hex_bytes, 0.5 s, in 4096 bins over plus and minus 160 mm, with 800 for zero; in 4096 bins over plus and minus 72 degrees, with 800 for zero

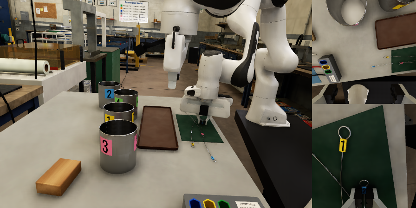R 216 349 828, 0 100 0, 96 0 -28, 6. L 54 116 542, 0 100 0, 18 0 98, 80. Camera 364, 2 32 95, 100 -6 0

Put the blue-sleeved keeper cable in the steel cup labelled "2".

7FC77860A800800800FED800800800800800800000
